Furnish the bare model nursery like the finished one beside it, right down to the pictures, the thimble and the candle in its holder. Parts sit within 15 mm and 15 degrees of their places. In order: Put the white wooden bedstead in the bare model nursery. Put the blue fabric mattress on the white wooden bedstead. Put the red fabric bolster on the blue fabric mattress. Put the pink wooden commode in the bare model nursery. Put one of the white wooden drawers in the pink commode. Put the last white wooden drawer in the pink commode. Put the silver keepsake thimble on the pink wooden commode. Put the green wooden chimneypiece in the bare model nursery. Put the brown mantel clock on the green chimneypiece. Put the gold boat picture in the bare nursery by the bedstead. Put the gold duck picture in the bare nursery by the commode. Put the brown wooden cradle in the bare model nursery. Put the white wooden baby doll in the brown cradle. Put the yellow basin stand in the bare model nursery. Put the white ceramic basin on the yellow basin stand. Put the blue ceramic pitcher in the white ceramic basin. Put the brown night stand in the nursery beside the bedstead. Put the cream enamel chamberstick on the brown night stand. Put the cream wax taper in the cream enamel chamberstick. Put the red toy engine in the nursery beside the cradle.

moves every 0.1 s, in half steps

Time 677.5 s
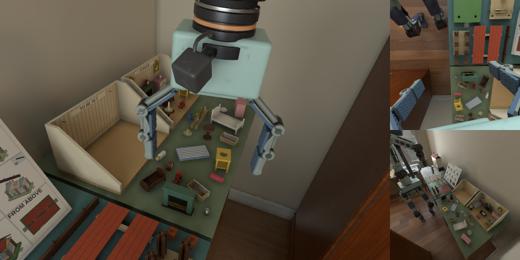C536 R510563314500600500401500512138e543473235

hold
B501499503
B502496510
B504491520
B507486530
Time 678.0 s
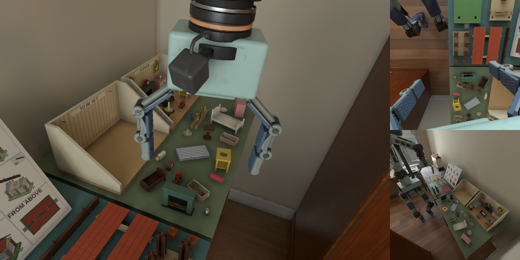C536 R509563313500600500400500509138e544473235

B509483539
B511479548
B513476556
B515473563
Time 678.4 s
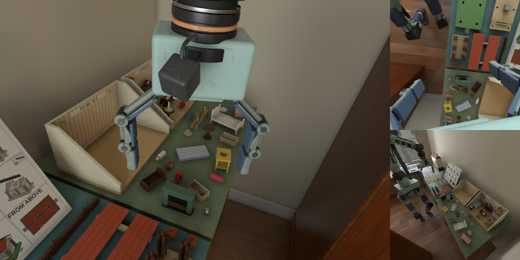C536 R504563311500600500400500495138e550473238

B516471569
B517469573
B518468576
B520466579
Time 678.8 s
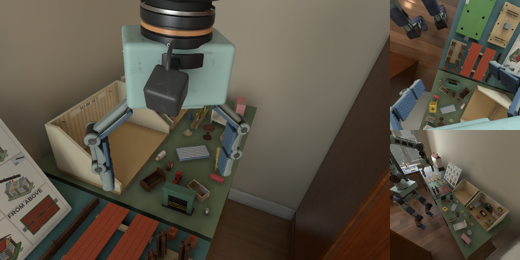C536 R498563305500600500404500473138e558473245

B520466580
B519466580
B519467579
B518469574
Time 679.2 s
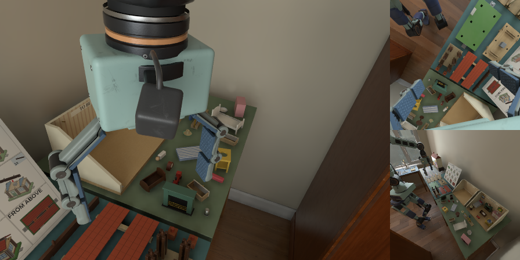C536 R493563298500600500413500451138e566473254

B517470571
B515472566
B514475559
B512478551
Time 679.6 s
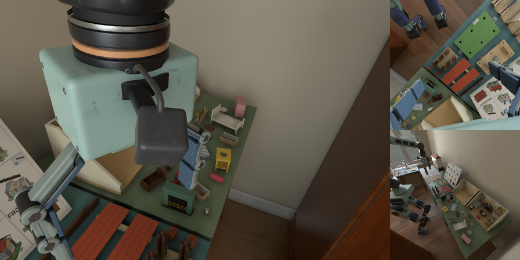C536 R490563291500600500425500434138e570473262

B510481544
B507485534
B505490525
B503494515
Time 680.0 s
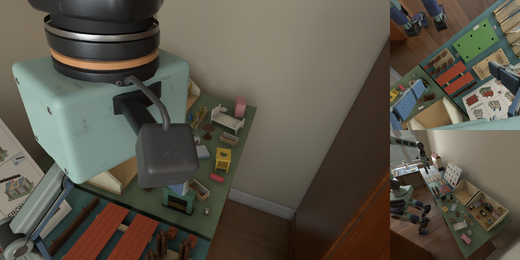C536 R489563286500600500433500426138e572473267

hold
hold
hold
hold
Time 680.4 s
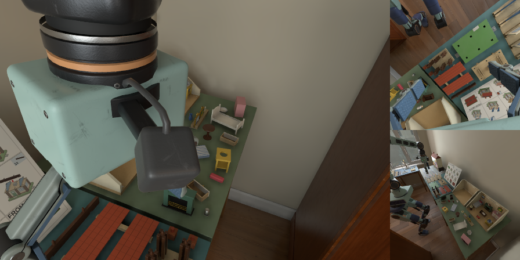C536 R488563286500600500433500426138e572473267

hold
hold
R500504504498498501500
R502510513496496502500
R504516521493494504500
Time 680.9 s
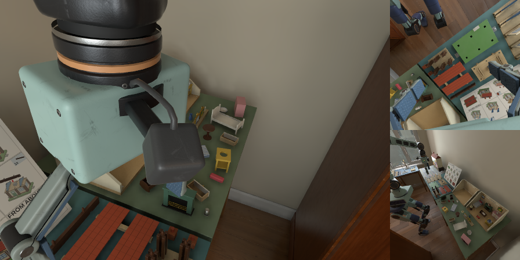C536 R489564287499600499434498425138e572473268

R503522528491492504500
R505526538489492505500
R506530544488490508500
R509534554488490512500
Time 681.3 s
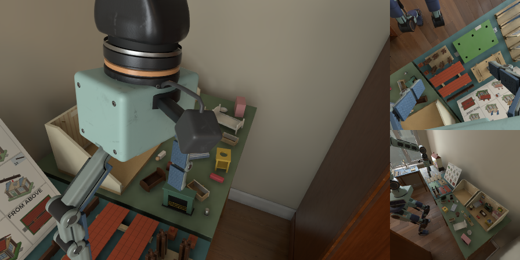C536 R490570296494599489441488420138e570473270

R512536561488490517500
R517538570491490518500
R520538580495490521500
R526538588498492523500
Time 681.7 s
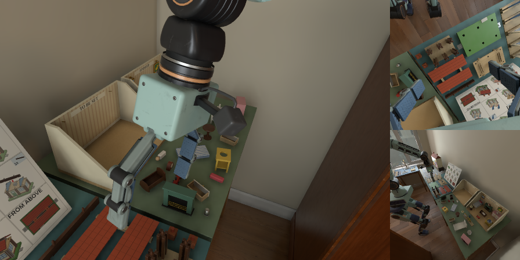C536 R494579313481596482450474417138e569474274

R535538592504494525500
R542538598510496524500
R552536599513498522500
R564536602517500521500
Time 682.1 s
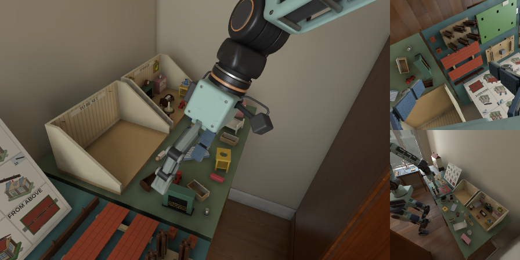C536 R504587334464592487457472414138e569475280

R574536599521502516500
R580534594524502513500
R586532587524504508500
R589530576523506502500
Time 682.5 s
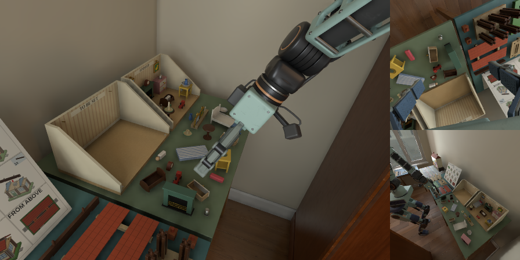C536 R522594354456590504457482412138e572476286

R590528565521506498500
R584524552519504497500
R577522542516504496500
R567520531513504496500
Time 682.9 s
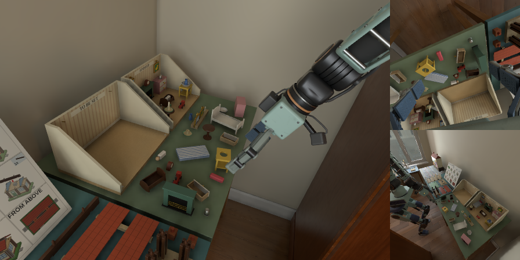C536 R538599364457589516454493411138e575476290

R552514523511504495500e500502504
R537510515507504496500
R519506506504502498500
R508502503
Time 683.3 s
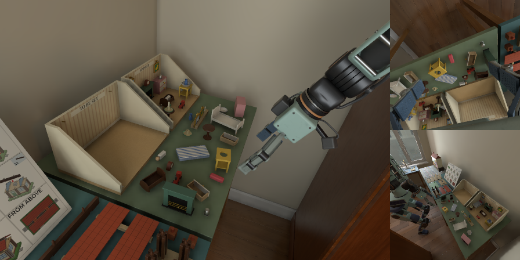C536 R547601368459589522452499412138e575477291

R501500502501500497500
hold
hold
hold
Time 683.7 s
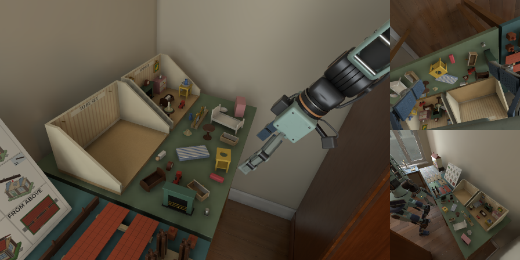C536 R547601368460589522452500412138e575477291

B504496500
B509490500
B515484500
B521478500
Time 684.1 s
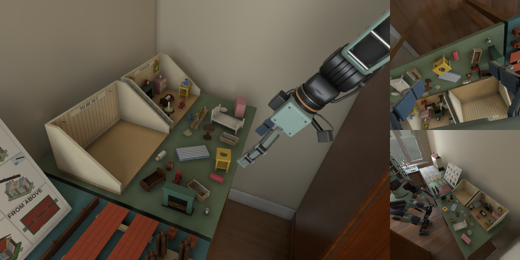C536 R547601375460589522452500412138e575477296

B526473500
B529468500
R500500500 B531466499
B532465499
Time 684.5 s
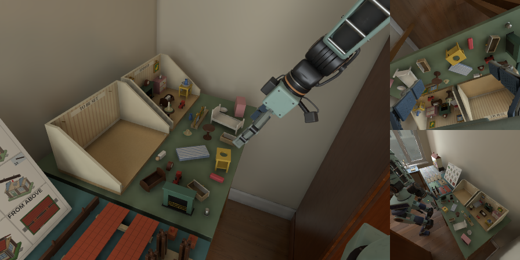C536 R546601394460589522452500412138e574477314

B532466500
B530468500
B527471500
B523475500
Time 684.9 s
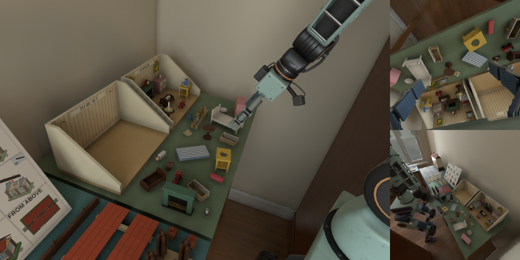C536 R546601413460589522452500412138e574477334

B519480500
B513486500
B507492500
hold
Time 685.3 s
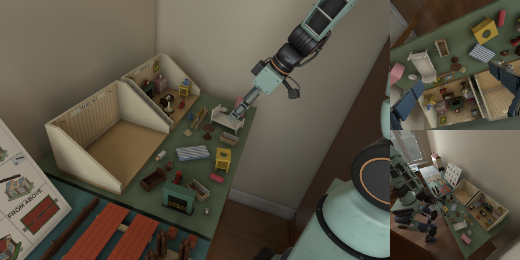C536 R546601420460589522452500412138e574477343

hold
hold
hold
hold
R499490503499500498500
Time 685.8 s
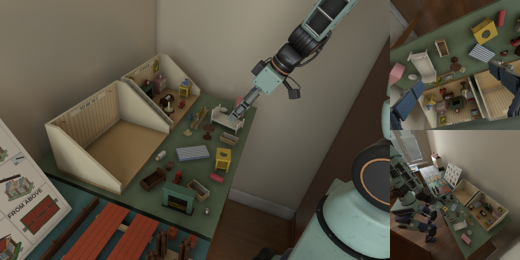C536 R546601420460589522452500412138e574477343

R499478507498500496500
R500474522495502494500
R501480542493502490460
R500504563490504485460
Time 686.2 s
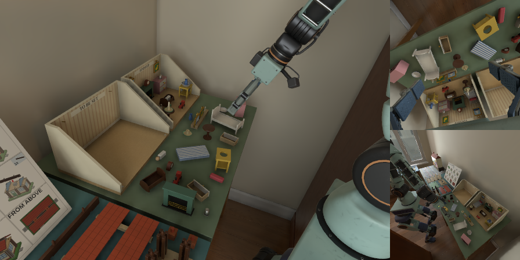C536 R546597423464591520451500413138e572477343

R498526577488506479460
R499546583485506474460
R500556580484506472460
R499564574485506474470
